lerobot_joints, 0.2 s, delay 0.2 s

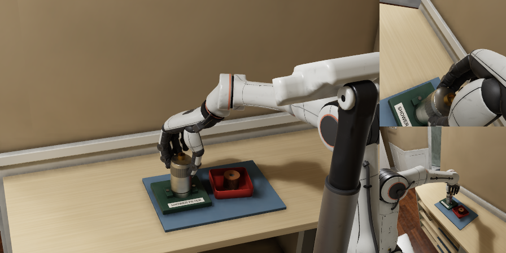R joints -18 12 100 13 42 -49, 622 262 121, -2 0 -100, 75 66 -2, 49, tips 21 31 176, 30 102 178, 6 102 178, -18 95 172, -40 98 155. Torso joints 426. Base. Camera -756 547 1095, 84 -19 -52, -20 -98 3
{"j1.pos": -18.1, "j2.pos": 11.8, "j3.pos": 100.5, "j4.pos": 13.0, "j5.pos": 42.3, "j6.pos": -48.9, "grip.pos": 36, "thumb_x.pos": 20.8, "thumb_y.pos": 31.2, "thumb_z.pos": 176.4, "index_x.pos": 29.9, "index_y.pos": 102.0, "index_z.pos": 178.2, "middle_x.pos": 5.8, "middle_y.pos": 101.9, "middle_z.pos": 178.0, "ring_x.pos": -17.5, "ring_y.pos": 95.1, "ring_z.pos": 172.4, "little_x.pos": -39.6, "little_y.pos": 98.5, "little_z.pos": 155.5, "t1.pos": 425.7, "forward.pos": 0.0, "left.pos": 0.0, "turn_left.pos": 0.0}

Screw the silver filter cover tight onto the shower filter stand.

{"j1.pos": -23.8, "j2.pos": 9.2, "j3.pos": 103.9, "j4.pos": -13.0, "j5.pos": 35.6, "j6.pos": -2.9, "grip.pos": 25, "thumb_x.pos": 22.7, "thumb_y.pos": 47.1, "thumb_z.pos": 173.4, "index_x.pos": 29.4, "index_y.pos": 91.3, "index_z.pos": 176.3, "middle_x.pos": 5.8, "middle_y.pos": 95.8, "middle_z.pos": 176.7, "ring_x.pos": -17.5, "ring_y.pos": 95.9, "ring_z.pos": 172.4, "little_x.pos": -39.5, "little_y.pos": 98.7, "little_z.pos": 155.4, "t1.pos": 425.7, "forward.pos": 0.0, "left.pos": -0.2, "turn_left.pos": 0.0}
